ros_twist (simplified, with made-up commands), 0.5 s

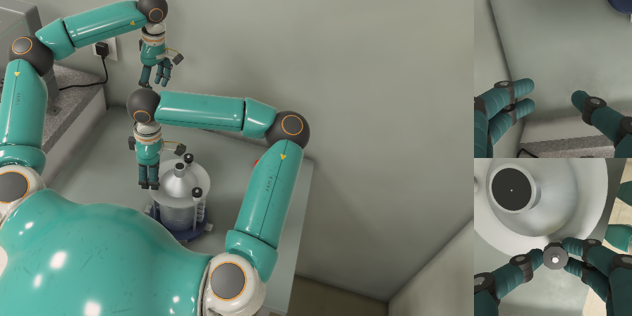R 311 58 202, 2 -4 -100, -96 -29 -1, 17, tips 0 -17 144, 12 17 145, -12 17 145. L 561 186 264, 0 0 -100, -100 9 0, 37, tips 0 28 146, 12 -27 146, -12 -26 146. Base. Camera -238 -270 999, 65 15 -74, 35 -93 12

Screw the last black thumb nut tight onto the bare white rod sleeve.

right_twist: {linear: {x: -0.002, y: -0.003, z: 0.000}, angular: {x: 0.05, y: -0.08, z: -2.15}}
right_gripper: {position: 0.002}
right_thumb: {thumb_x: 0.000, thumb_y: 0.000, thumb_z: 0.000}
right_index: {index_x: 0.000, index_y: -0.002, index_z: 0.001}
right_middle: {middle_x: 0.000, middle_y: 0.000, middle_z: 0.000}
left_twist: {linear: {x: 0.000, y: 0.000, z: 0.000}, angular: {x: 0.00, y: 0.00, z: 0.00}}
left_gripper: {position: 0.037}
left_thumb: {thumb_x: 0.000, thumb_y: 0.000, thumb_z: 0.000}
left_index: {index_x: 0.000, index_y: 0.000, index_z: 0.000}
left_middle: {middle_x: 0.000, middle_y: 0.000, middle_z: 0.000}
cmd_vel: {linear: {x: 0.000, y: 0.000}, angular: {z: 0.000}}
